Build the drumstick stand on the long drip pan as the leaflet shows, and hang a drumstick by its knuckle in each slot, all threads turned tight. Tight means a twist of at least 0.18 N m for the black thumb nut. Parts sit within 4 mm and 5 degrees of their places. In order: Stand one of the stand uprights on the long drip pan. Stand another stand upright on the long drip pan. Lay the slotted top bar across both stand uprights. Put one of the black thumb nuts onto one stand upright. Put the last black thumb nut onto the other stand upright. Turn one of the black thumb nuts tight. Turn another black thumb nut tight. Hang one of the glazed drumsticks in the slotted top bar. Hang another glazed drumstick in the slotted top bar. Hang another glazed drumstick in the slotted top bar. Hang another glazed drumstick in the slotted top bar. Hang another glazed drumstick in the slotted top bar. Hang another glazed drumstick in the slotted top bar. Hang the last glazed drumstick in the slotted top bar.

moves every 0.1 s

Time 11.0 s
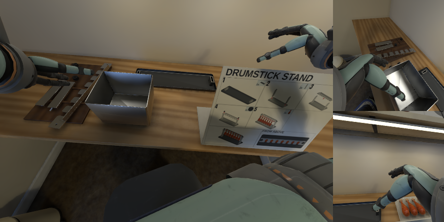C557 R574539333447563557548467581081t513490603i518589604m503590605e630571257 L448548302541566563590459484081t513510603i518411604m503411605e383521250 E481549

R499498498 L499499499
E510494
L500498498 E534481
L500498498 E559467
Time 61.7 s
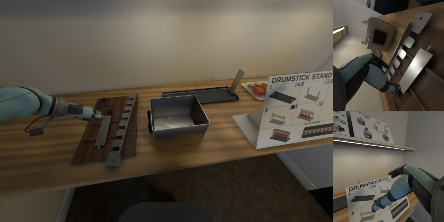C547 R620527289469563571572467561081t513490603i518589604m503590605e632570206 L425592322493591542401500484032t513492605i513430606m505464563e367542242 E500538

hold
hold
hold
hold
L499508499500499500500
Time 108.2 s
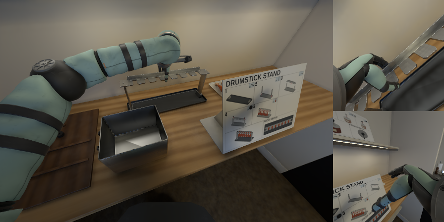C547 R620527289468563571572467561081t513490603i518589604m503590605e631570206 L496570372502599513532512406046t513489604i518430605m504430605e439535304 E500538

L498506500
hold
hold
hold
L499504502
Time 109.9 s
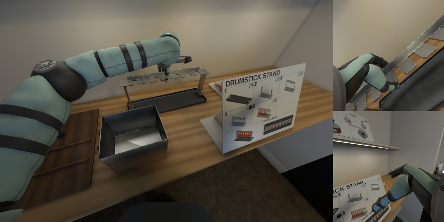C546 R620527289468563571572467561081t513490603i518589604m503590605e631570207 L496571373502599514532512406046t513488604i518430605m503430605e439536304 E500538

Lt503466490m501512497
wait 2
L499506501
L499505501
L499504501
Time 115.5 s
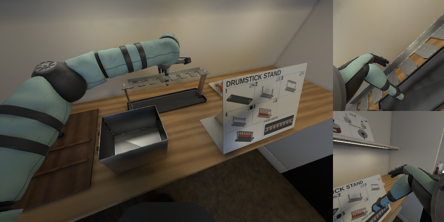C547 R620527289468563571572467561081t513490603i520589604m505590605e631570205 L496572372502599513532512406081t512510603i520411604m505410605e439536303 E500538

R499498517t500511501i500486501m500489500 L499486498
R499498531t500512501i500486501m500488500 L499477497
R499498544t500513500i500489500m500488500 L499472493t500498501i500505501m500503500
R498498551t500511500i500490500m500488500 L499476480t500493501i500511501m500509500
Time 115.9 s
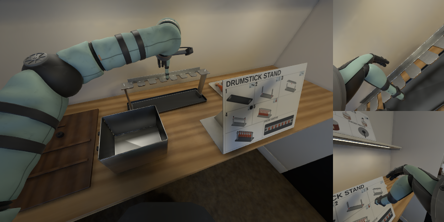C547 R620527305468563570572468562057t513504605i520572606m505575605e634564212 L496562370502599513532512406081t512509604i520414605m505412605e439532302 E500538

R498498553t500510500i500496500m500490500 L498484467t500488501i500514501m500512500
R498498553t500506500i500496500m500495500 L498491463t500488501i500512500m500512500e486484495
R499498552 L498496466i500511500m500512500
R500498546t501513499i500492499m500494499 L499498478t500494499i500504500m500512500
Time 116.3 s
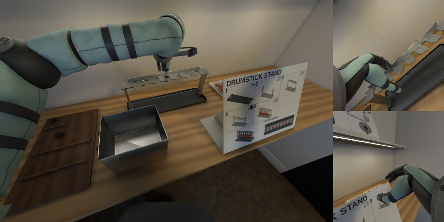C547 R619527326468564570572468562044t513511605i520568606m505568605e635551223 L496559357502599514531513406058t513497606i520428605m505425605e433525300 E500538

R500498538t500502500i500499500m500498500 L499499490t500497498i500505500m500505500
R500498524t500511498i500494499m500493499 Lt500494499i500503500m500505500
R499497511t499495500i500503500m500502500 Lt500499500
Lt501488499i499508499m500509498
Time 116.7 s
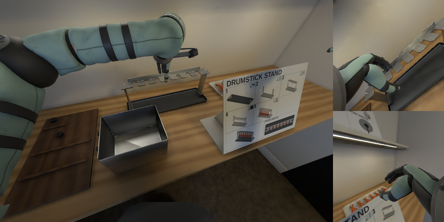C547 R619527338468563571572467561034t513517604i520564605m505564605e634542228 L496559354502599513532512406046t513492605i520433606m505433605e432524299 E500538

R499498499 Lt500497500i500501500m500501500
Lt500490499i500504499m500504499
Lt500501500i500497500m500496501
hold
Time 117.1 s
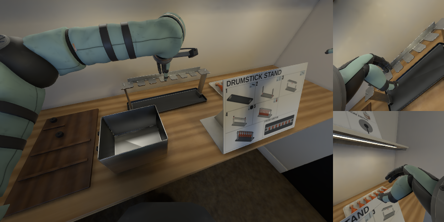C547 R620527338468563571572467561041t512513604i520566605m505567605e634542229 L496559355502599513532512406036t513485604i520436605m505436605e432524299 E500538

hold
B500502501
B500511503
B499523507
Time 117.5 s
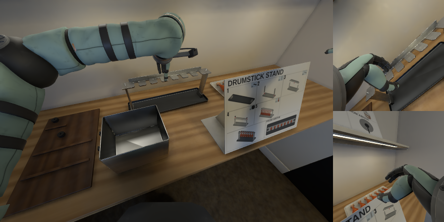C547 R619527338468563571572468561041t512513604i520567605m505567605e633542228 L495559355501599513532512406041t513487604i520434605m505433605e431524299 E500538

B498534510
B497544514
B496552516
B495558518
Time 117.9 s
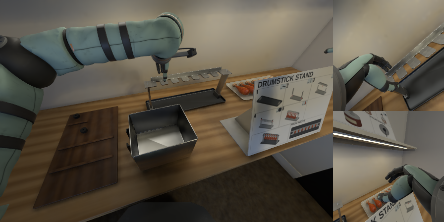C547 R619526338469563571572467561041t512513604i520567605m505567605e637541228 L495559354502599513532512406041t513487604i520434605m505433605e435524300 E500538

B495562519
B496564520
B496563520
B496560519
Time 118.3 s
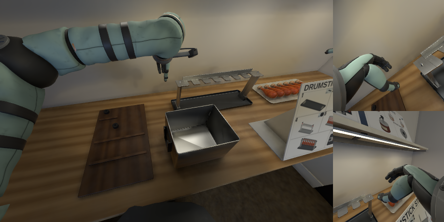C547 R620526338469563571572467561041t512513604i520567605m505567605e638542228 L496559355502599513532512406041t513487604i520434605m505433605e436524300 E500538

B496554517
B496547514
B497537511
B498526508
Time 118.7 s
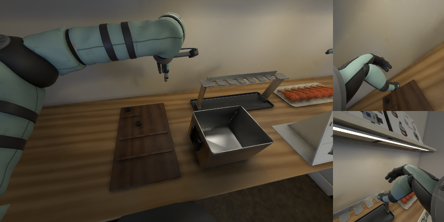C547 R620526338469563571572467561041t512513604i520567605m505567605e638542228 L497559355502599513532512406041t513487604i520434605m505433605e436524300 E500538

B499515505
hold
hold
hold
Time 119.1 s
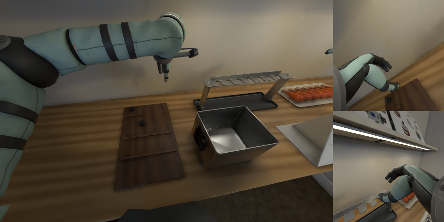C547 R620527338469563571572467561041t512513604i520567605m505567605e635542229 L496559355502599513532512406041t513487604i520434605m505433605e433524299 E500538

hold
hold
R495496498
hold
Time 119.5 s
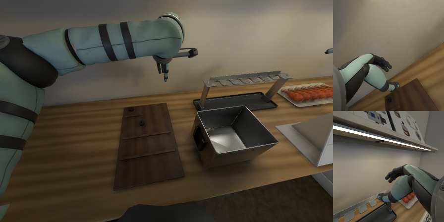C547 R619526338469563571572467561041t512513604i520567605m505567605e635542229 L496559355502599513532512406041t513487604i520434605m505433605e432524299 E500538

hold
hold
hold
hold
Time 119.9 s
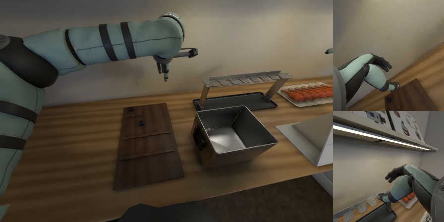C547 R620527338468563571572467561041t512513604i520567605m505567605e634542229 L496559355502599513532512406041t513487604i520434605m505433605e432524299 E500538

hold
hold
hold
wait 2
L500498500501501500500
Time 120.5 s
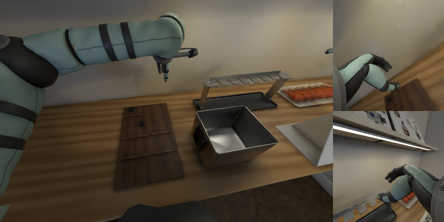C547 R620527338469563571572467561041t512513604i520567605m505567605e634542229 L496559355502599513532512406041t513487604i520434605m505433605e432524299 E500538

L501497503502503500500
L503497507504505500500e501500500
L506496511507508500500e501500500
L508493514509511501500e501500500
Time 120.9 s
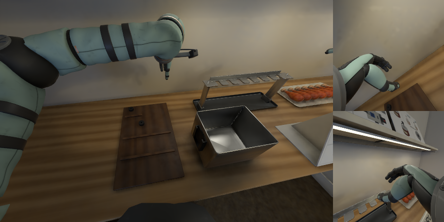C547 R620527338469563571572467561041t512513604i520567605m505567605e634542229 L498559358502598519524518405041t513487604i520434605m505433605e432524299 E500538

L510491517511514502500e501503501
L512488520514517503500e501502501
L514485522518520506500e501503501
L517482522521524509500e501502501
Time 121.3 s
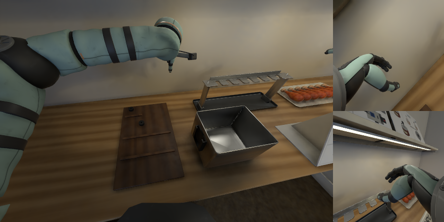C547 R620527338469563571572467561041t512513604i520567605m505567605e634542229 L504554368503593538499538407041t513488604i520434605m505433605e433525300 E500538

L520479520524527513500e500501500
L522477517528530517500e500503501
L524477512531532522500
L526480506534534528500
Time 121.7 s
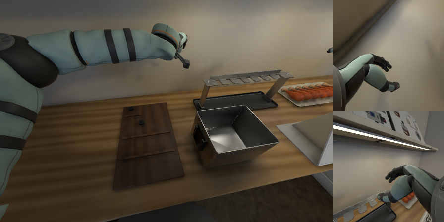C547 R620526338469563571572467561041t512513604i520567605m505567605e634541229 L514543377505572569449561439042t513488604i520434605m505433605e433524299 E500538

L527484499536536533500
L527492491539537537500
L524503484541538542500
L519516480541538545500
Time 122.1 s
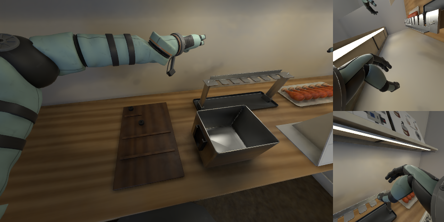C547 R620526338469563571572467561041t512513604i520567605m505567605e634541229 L527539375521530593406531511042t513488604i520434605m505433605e433524299 E500538

L512529477540539547500
L502541476539540549500
L489550478536541551500
L475556481531540551500e504501501
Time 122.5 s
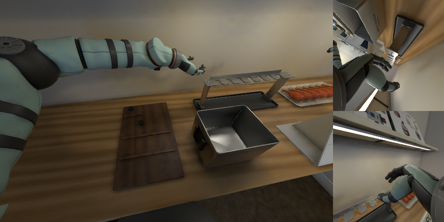C547 R620526338469563571572467561041t512513604i520567605m505567605e634541229 L530553366557508581429455554042t513488604i520434605m505433605e432525299 E500538

L462557485526539551500e502502500
L449554490520538550500e504502501
L439549494514535549500e505503502
L432540497508531548500e505502501
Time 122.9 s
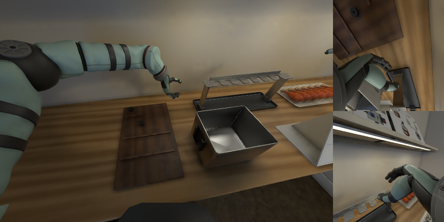C547 R620527338469563571572467561041t512513604i520567605m505567605e634542229 L510582360579545542527413542042t513488604i520434605m505433605e431526300 E500538

L429529499503526546500e506500500
L430518499499522542500e506501501
L434509498496517538500e505502501
L440502497494512534500e506502501
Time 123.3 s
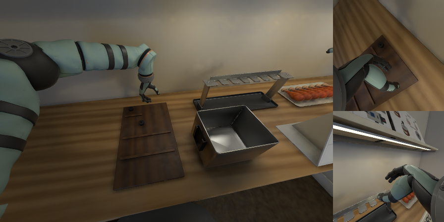C547 R620526338469563571572467561041t512513604i520567605m505567605e634542229 L482592358553582520579443523042t513488604i520434605m505433605e432525299 E500538

L447496497494509529500e505501501
L455493496494506525500e506502502
L463492495494503521500e504503501
L470492496494501517500e504503500
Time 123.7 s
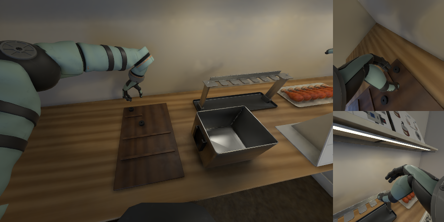C547 R620527338469563571572467561041t512513604i520567605m505567605e634542229 L458591357515599506598484516042t513488604i520434605m505433605e432526300 E500538

L477493496495500513500e506503502
L484494497497500509500e504502501
L490496497498500506500e503502500
L495497497
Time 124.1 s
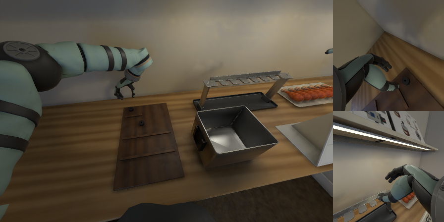C547 R620527338469563571572467561041t512513604i520567605m505567605e634542228 L450589356501600500599499516042t513488604i520434605m505433605e432526300 E500538

L498498498
hold
hold
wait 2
R499498498500500499500
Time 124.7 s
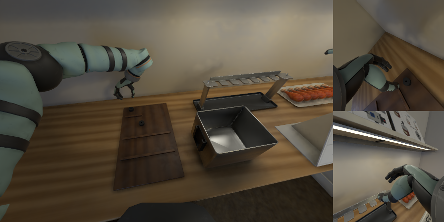C547 R620527338469563571572467561041t512513604i520567605m505567605e634542229 L450589356500600500599500516042t513488604i520434605m505433605e433526300 E500538

R500497499501499497500
R501497502503498493500
R502497504505497487500e501508503
R503496505507496482500e501511506
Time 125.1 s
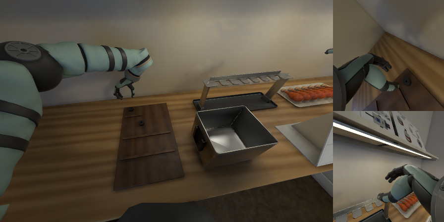C547 R621526340475563573564454561042t512513604i520567605m505567605e635543229 L450589356500600500599500516042t513488604i520434605m505433605e433526300 E500538

R502495507509495477500e501513506
R500494509510495471500e501515508
R495494512512494465500e501518511
R489493514513493460500e500520515 Le502501500
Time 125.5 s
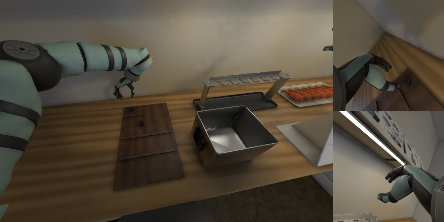C547 R621524345498557582528421555042t512512604i520567605m505567605e635550232 L450589355500600500599500516042t513488604i520434605m505433605e432526300 E500538

R480493515515493454500e498522519 Le503502501
R469492517517493449500e496523525
R456490517520493444500e494522528
R441490516524493440500e491522534
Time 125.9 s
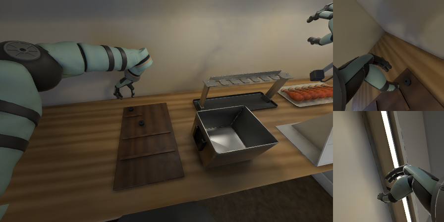C547 R607520354523522595454417530042t512512604i520567605m505567605e633559242 L450589355500600500599500516042t513488604i520434605m505433605e432526300 E500538

R424488512528493437500e488519538
R408489506534493435500
R394491496540492433500
R383497484546491433500
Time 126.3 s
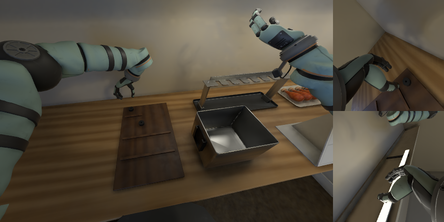C547 R564514354501452588401490495042t512512604i520567605m505567605e627565259 L450589355500600500599500516042t513488604i520434605m505433605e432526300 E500538

R377505471553489434500
R376516459559487436500
R383529450563484440500
R395542444565480443500
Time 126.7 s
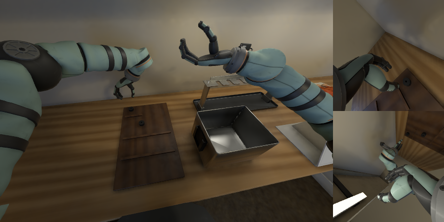C547 R510523333428433517434574514042t512512604i520567605m505567605e614562279 L450589355500600500599500516042t513488604i520434605m505433605e433526299 E500538

R411553444566477446500
R431560449566474449500e462471534
R451563458563472452500e463470528
R469562470559472455500e463468523
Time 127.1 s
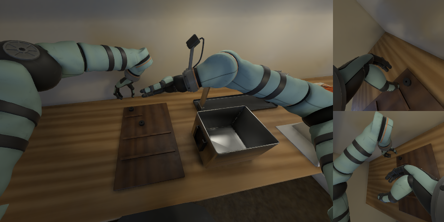C547 R483553311414516452472563572042t512512604i520567605m505567605e599551293 L450589355500600500599500516042t513488604i520434605m505433605e433526299 E500538

R484555483555472458500e464466518
R495546494549474461500e468467513
R503535502543476465500e471469508
R507525506538479468500e475472505
